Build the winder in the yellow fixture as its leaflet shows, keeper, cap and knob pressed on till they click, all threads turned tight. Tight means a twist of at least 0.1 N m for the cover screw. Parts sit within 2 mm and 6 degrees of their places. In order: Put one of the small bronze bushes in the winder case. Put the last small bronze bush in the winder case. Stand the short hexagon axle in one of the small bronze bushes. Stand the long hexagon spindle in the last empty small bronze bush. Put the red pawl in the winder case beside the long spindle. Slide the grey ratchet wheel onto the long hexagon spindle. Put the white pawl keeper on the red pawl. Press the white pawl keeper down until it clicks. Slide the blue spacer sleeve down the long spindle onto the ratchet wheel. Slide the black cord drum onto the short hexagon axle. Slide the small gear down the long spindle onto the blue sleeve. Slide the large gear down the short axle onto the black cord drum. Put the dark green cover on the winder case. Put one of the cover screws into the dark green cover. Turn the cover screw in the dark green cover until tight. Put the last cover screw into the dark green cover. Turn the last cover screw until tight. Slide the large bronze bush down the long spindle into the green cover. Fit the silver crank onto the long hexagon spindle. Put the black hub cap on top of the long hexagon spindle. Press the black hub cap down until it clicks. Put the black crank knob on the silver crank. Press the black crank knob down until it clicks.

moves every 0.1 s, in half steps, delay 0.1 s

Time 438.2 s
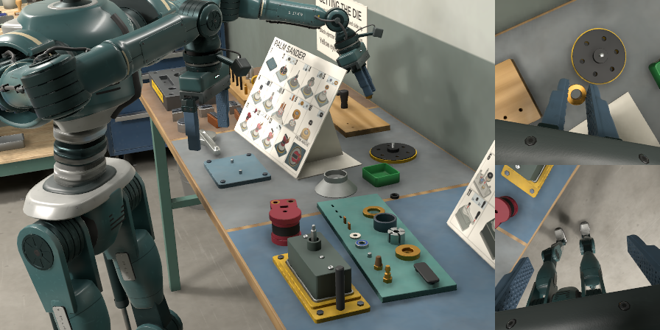C523 R475627590500600500460500408110e423584537 L572670764539591485463501407021e476604773

hold
hold
hold
hold
hold
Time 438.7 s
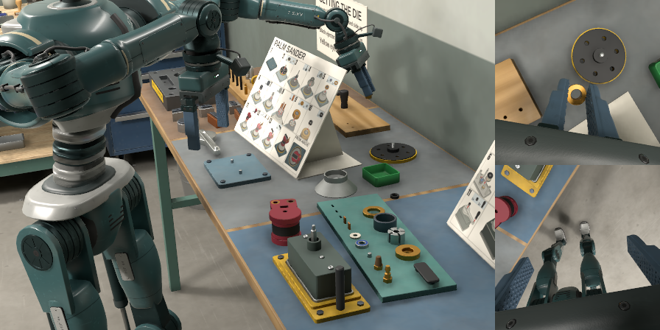C523 R474627591500600500460500408110e423583537 L571670764539591485463500407021e476604773

L500474500
L500448500
L500422500
L499410494
L500422463500506500500
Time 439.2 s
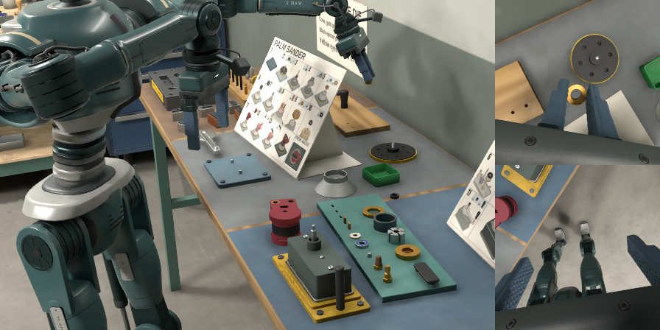C523 R474627591500600500460500408110e423583537 L571657764539591485463501407021e475602773

L499444429500510500500
L497466405500514500500
L493480396500516500500
L488490394500516500500
L485492393498516501500
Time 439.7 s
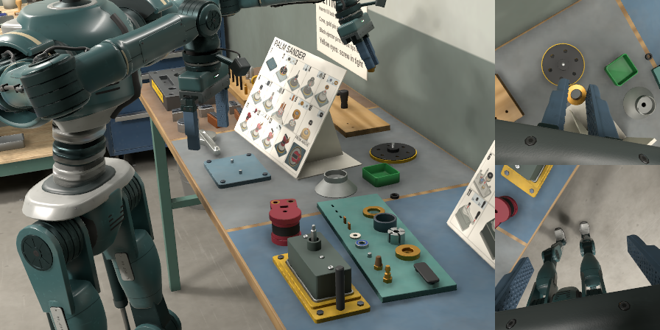C523 R474627591500600500460500408110e423583537 L570645742538591481453501412021e477600772

L481496391498518501500
L479498395500518500500
L474498395500518500500e521492481
L473498396500518500500
L473500396500518500500
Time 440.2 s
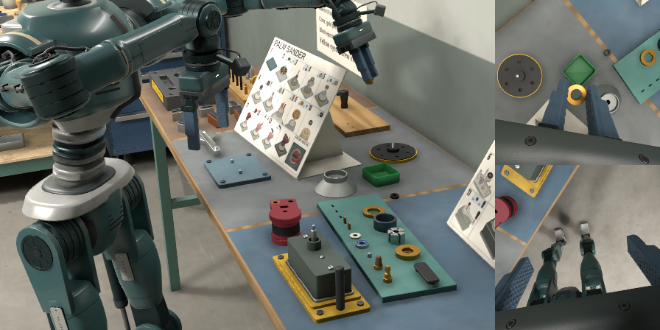C523 R474627591500600500460500408110e423584537 L564644710533591475438501422021e483599767

L470504395498518501500
L469504398498520501500
L469506398500520500500
L468508396500520500500
L468510396500520500500
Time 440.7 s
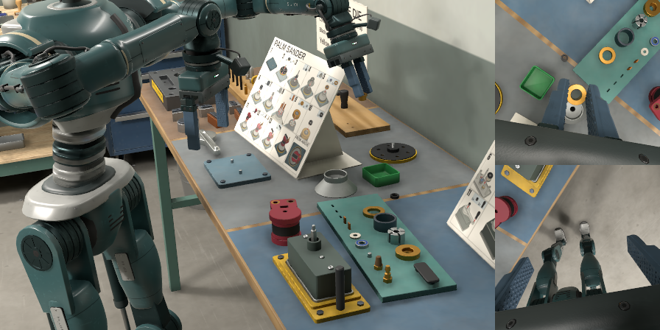C523 R474627591501600500460500408110e423584537 L556645685528591469426500433021e490600760

L469512398500520500500e536498450
L469514398498518501500e535496445
L469516398498520501500
L468518401500520500500
L467520399499518498500
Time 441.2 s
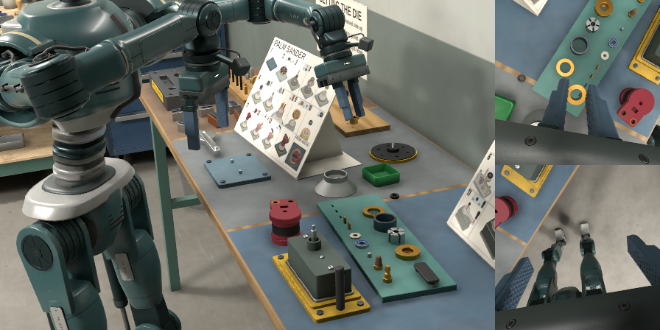C523 R474627591500600500460500408110e423583537 L547649656521591464415500448021e501600745

L467522399499518498500
L467522402500520500500
L465524403500518500500
L465524403500518500500
L463526404500518500500e510508421
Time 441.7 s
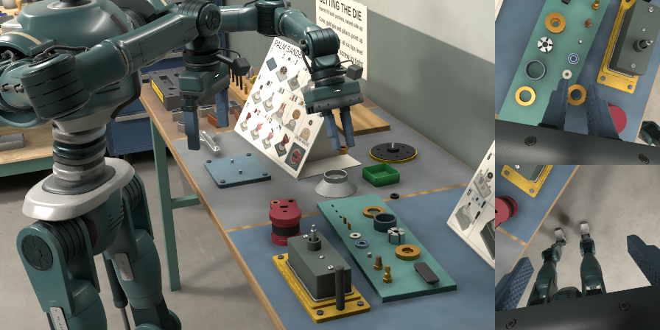C523 R474627591500600500460500408110e423583537 L538655629515591461407500464021e508603725

L460526405498516501500e504508419
L458526406497516499500
L455530408499516498500
L452532412499514498500
L454534420500514500500
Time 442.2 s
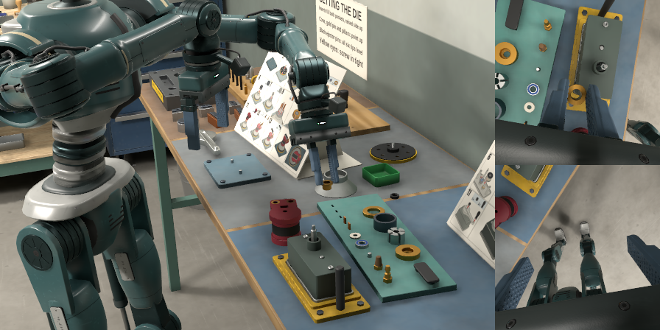C523 R474627591500600500460500408110e423583537 L525664601508591459402500480021e508608698

L461534435500512500500
L475534461
L491532484500502500500
L499520498
hold
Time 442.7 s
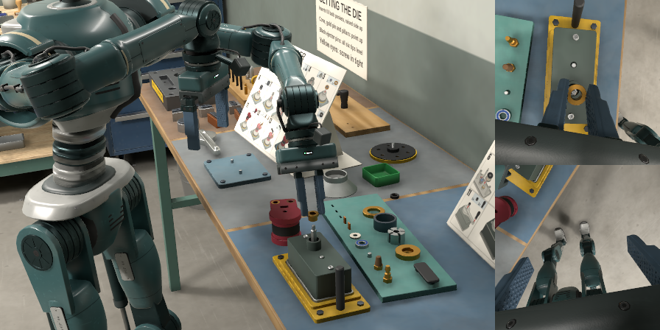C523 R474627591500600500460500408110e423583537 L519672591506591458401500486021e505613688

hold
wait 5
L502502499
L503506498
L501510497
L499514498499500498500
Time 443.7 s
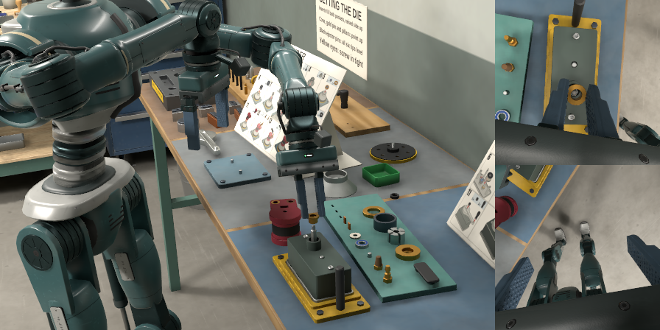C523 R474627591500600500460500408110e423583537 L520673591506591458401500486021e505613688

L500516500
L501516502
L501514502
L500512500
hold
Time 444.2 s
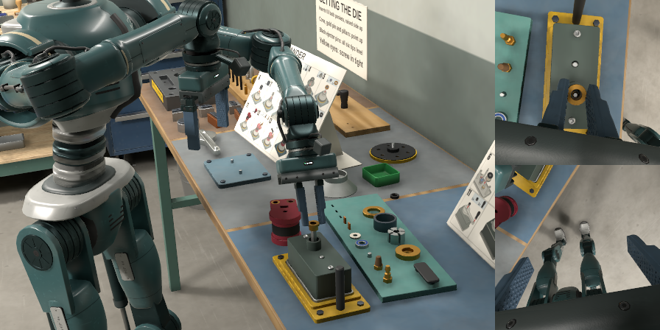C523 R474627591500600500460500408110e423583537 L520677591507591458401501486021e505615688

L500502500
L500500500
hold
L500502500
L500514500
L500528500
L500530500
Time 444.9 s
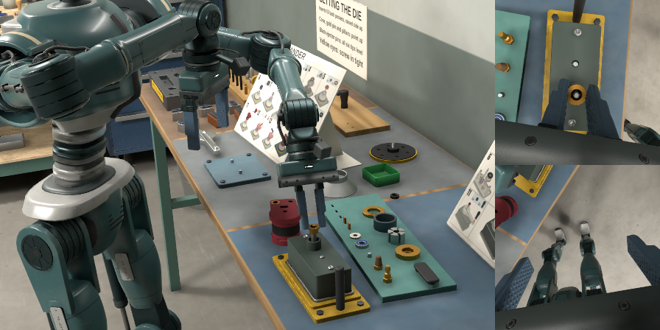C523 R474627591501600500460500408110e423583537 L520680591506591458401501486021e504617687

L500524500
L500512500
hold
hold
L500500500500500500511
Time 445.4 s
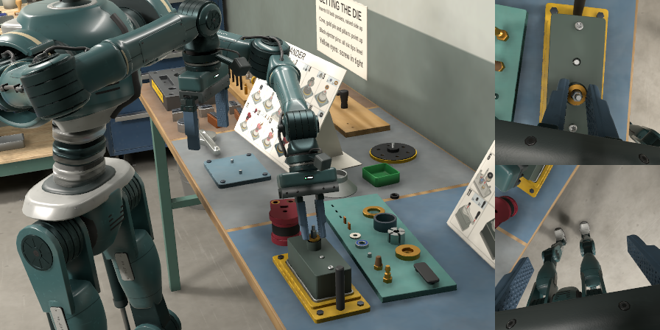C523 R474627591501600500460500408110e423583537 L520684591507591458401501486021e504619687

hold
hold
hold
L500488500
L500468500
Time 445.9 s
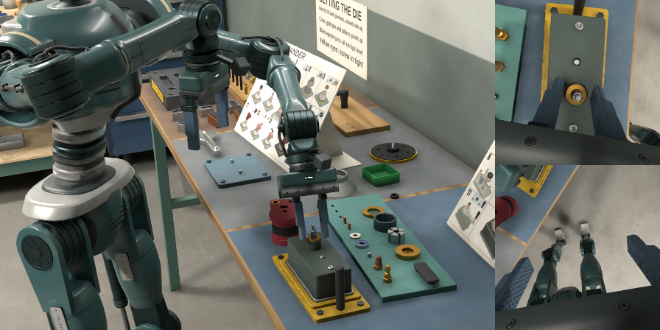C523 R474627591500600500460500408110e423583537 L520684591506591458401501486032e504619687

L502454520501502502500
L506454554503504501500
L506464584503508501513
L506478600505508501500
L502490605505508501500
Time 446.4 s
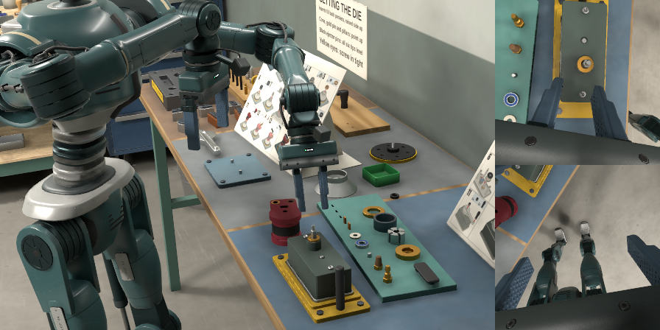C523 R474627591501600500460500408110e423583537 L521673604504591459401500490038e508613698

L496496606505510501500
L493500608505510501500e495486595
L491502609505510501500e489484594
L488504608507512500500
L485506607507512500500
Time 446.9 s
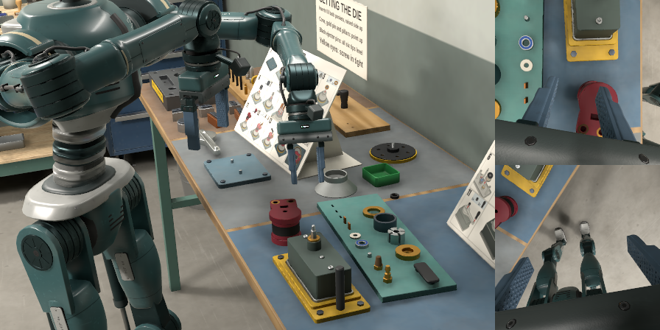C523 R474627591500600500460500408110e423583537 L519673633501593464400500498045e507610724

L484506606507510500500
L480506606507510500500
L480506606505512501500
L483506607505512501500
L485506607506510499500
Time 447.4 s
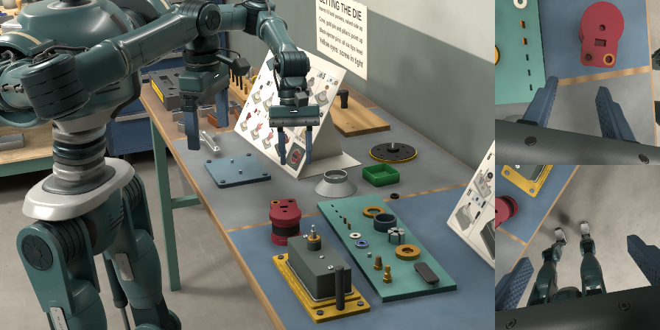C523 R474627591500600500460500408110e423584537 L514674662497595469400500509045e498608749

L489504605506510499500
L498504605507510500500
L506504607505508501500
L511504600504508500500
L513504592504508500500
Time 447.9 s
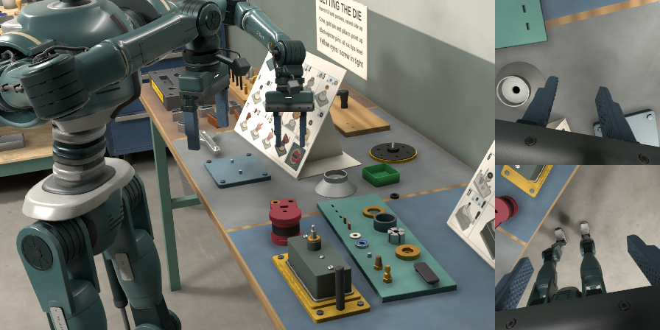C523 R474627591500600500460500408110e423583537 L513675692495596474402500517045e481605769

L512504574504506500500
L510504554
L507502533502502499500
L502500512
hold
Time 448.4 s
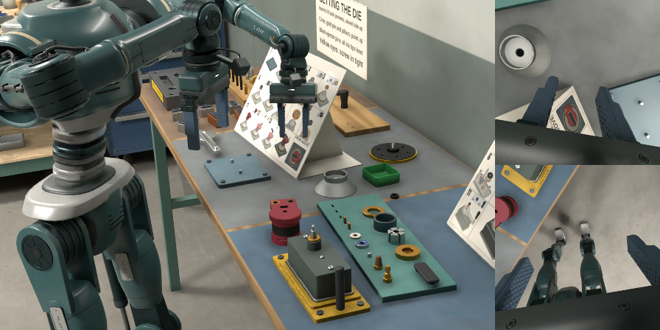C523 R474627591500600500460500408110e423583537 L516676707495597476402500522045e472603776

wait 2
B500500501
B498501508
B494504520
B489506535
B486508549
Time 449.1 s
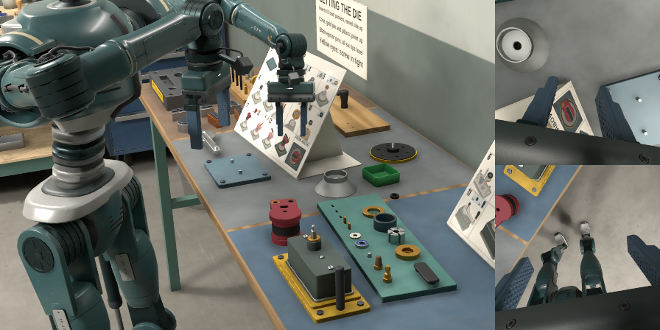C523 R476627595500600500464500407110e428583541 L513675713496597476402500518045e463603782

B483509560
B481510567
B479511571
B479511572
B479510570
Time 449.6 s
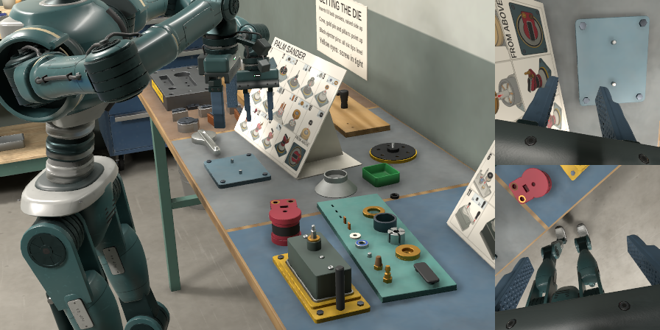C523 R482627621500600500485500401110e445583556 L492676744501597476400500496045e432603799

L500500500 B481509564
B484509556
B487507546
B491505533
B495503518
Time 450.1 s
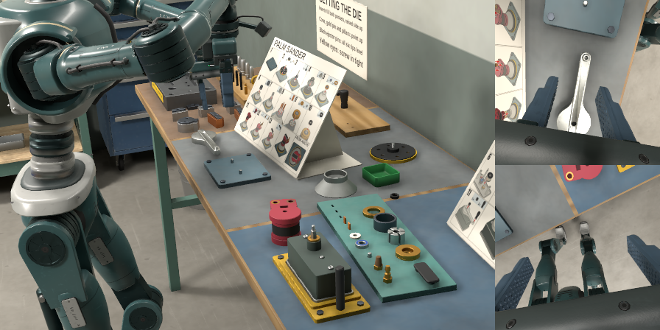C523 R481627650501600500508500400110e461583578 L463676772507597476404500473045e392603811

hold
hold
hold
hold
hold
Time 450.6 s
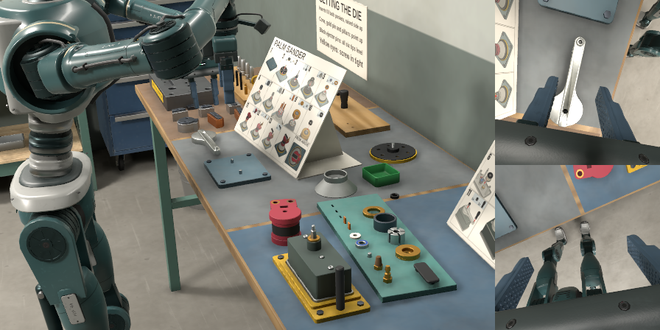C523 R481627653501600500511500401110e463583581 L459676775508597477405500470045e386603812

L501510502
L502524503
L500546504
L500562504
L502566503500498500500
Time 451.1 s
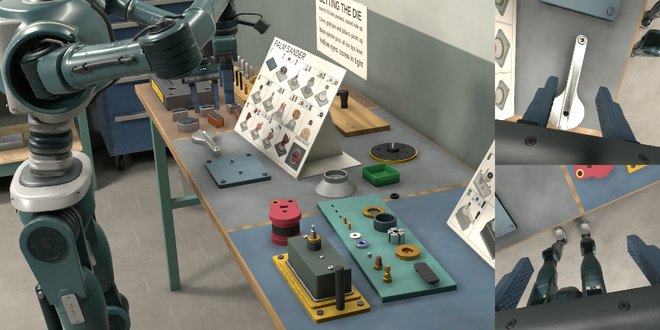C523 R481627653501600500511500401110e463583581 L459683775507597477405500470045e389605812

L501560502
L500546500
L498532501
L500516500
hold
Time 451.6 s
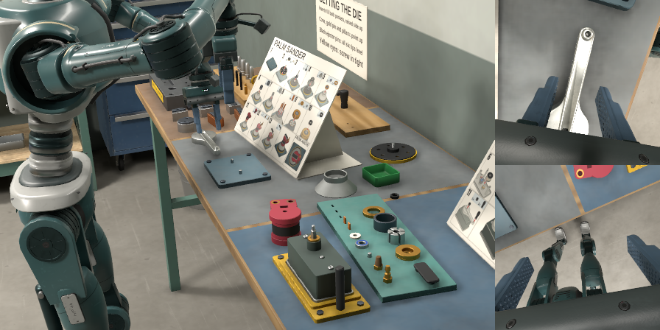C523 R481627653501600500511500401110e463583581 L459695776508597477405500469045e392607812

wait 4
L502500499
hold
hold
hold
L500512500
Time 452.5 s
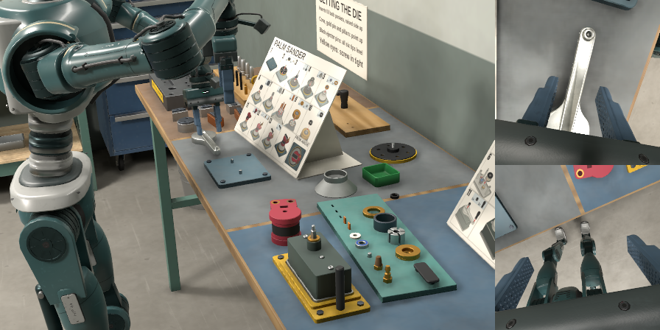C523 R481627653501600500511500401110e463583581 L459696776508597477405500469045e392608812

L500526500501500502500
L500536500
L500538500
L498530501
L499520498
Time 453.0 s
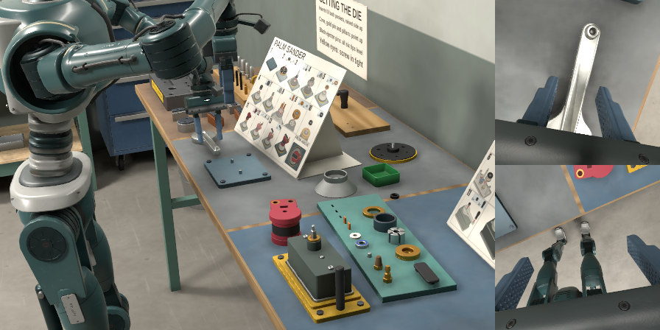C523 R481627653501600500511500401110e463583581 L459704776507597477405499469045e396610811

L500512500
hold
L500500500
L500500500500500500460
L500500500500500500460
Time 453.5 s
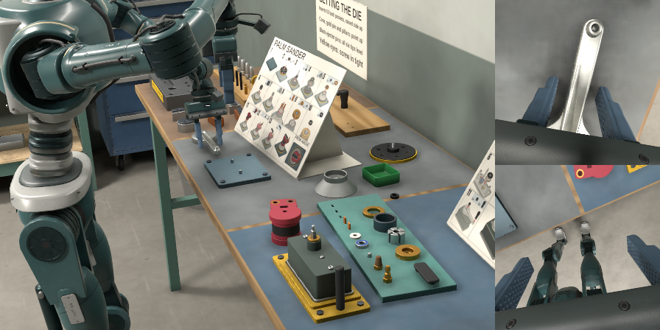C523 R481627653501600500511500401110e463583581 L459706776507597477405499469045e396611811

L500500500500500500460
hold
hold
hold
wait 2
L500476500
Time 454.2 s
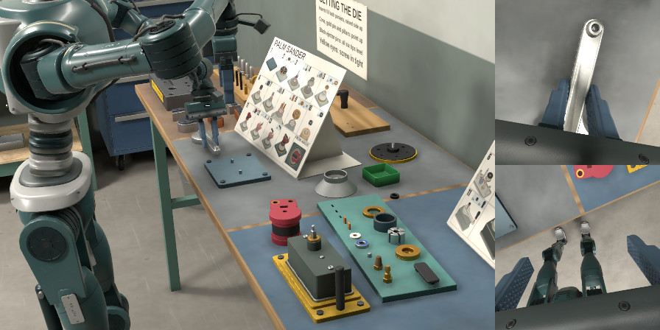C523 R481627653501600500511500401110e463583581 L459706776507597477405499469021e396611811

L501452497
L506426490500496500500
L509410476500492500500
L518412455500490500500
L525422435500490500500
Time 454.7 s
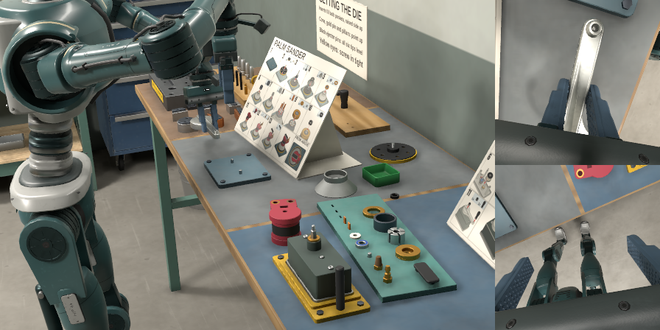C523 R481627653501600500511500401110e463583581 L460691773508597477406500466021e392607812

L532438419500490500500e547494494
L538450414500488500500
L544462412498488501500
L551470408498488501500
L559478413500488500500
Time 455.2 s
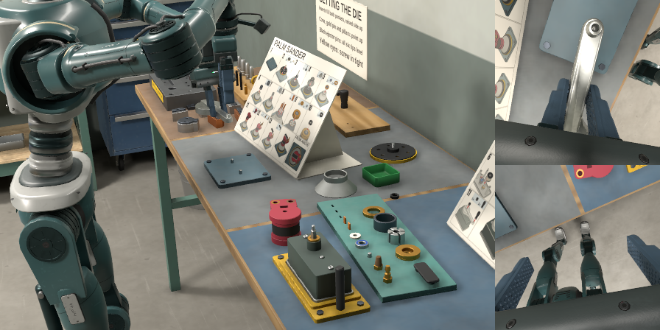C523 R481627653501600500511500401110e463583581 L470675752510597478410499457021e406606809

L564482415499486498500
L567486416499486498500
L568488417500486500500e589498442
L568490417500486500500
L569492415501488497500
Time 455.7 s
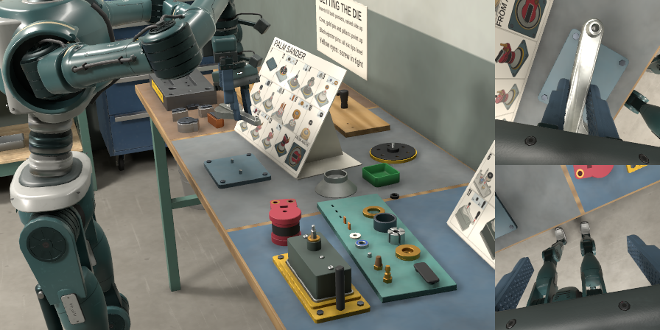C523 R481627653501600500511500401110e463584581 L489670727512597480417499444021e436608793

L567492416501488497500
L564492415500488500500
L561492412500488500500
L560492411499488498500
L556490408499488498500
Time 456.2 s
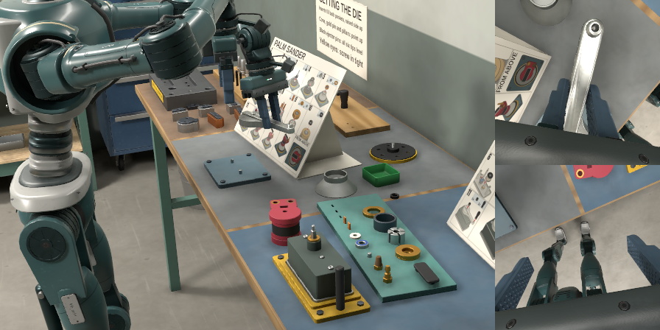C523 R481627653501600500511500401110e463584581 L505669705514597482423499436021e451609775

L552492410500488500500
L545492414500490500500
L537492424499492498500
L527494443501494497500
L519496461
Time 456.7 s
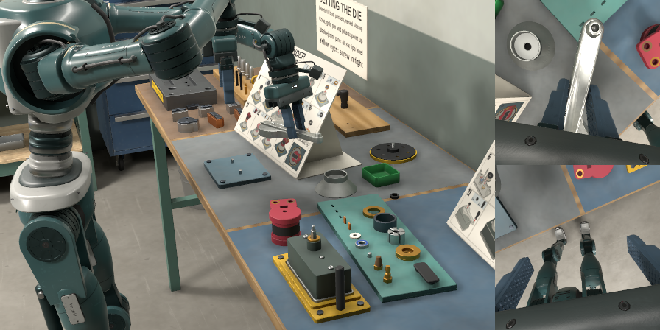C523 R481627653501600500511500401110e463584581 L519666680517597483430500428021e461608745

L510498481500498500500
hold
hold
hold
hold
